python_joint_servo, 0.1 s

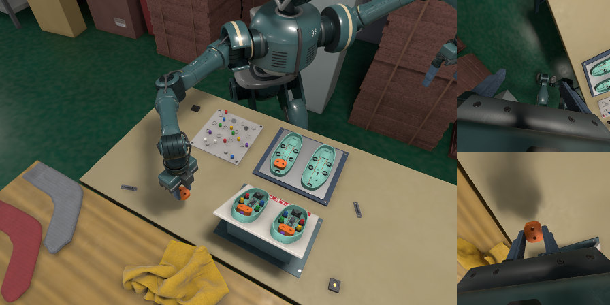R joints 88 60 -75 58 -99 101 -38, 513 -529 85, 0 -1 -100, -56 83 -1, 33. L joints -31 139 39 78 130 -96 19, 471 342 271, -1 -1 -100, 0 -100 1, 110. Torso joints 263. Base. Camera 1048 -539 897, -61 18 -77, 29 96 -1
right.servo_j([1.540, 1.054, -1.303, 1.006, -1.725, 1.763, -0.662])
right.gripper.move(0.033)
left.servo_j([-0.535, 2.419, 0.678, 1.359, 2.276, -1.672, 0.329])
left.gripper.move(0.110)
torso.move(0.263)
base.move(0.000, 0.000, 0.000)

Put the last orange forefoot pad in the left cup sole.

right.servo_j([1.533, 1.100, -1.300, 1.288, -1.656, 1.800, -0.445])
right.gripper.move(0.023)
left.servo_j([-0.534, 2.420, 0.679, 1.357, 2.277, -1.674, 0.329])
torso.move(0.262)
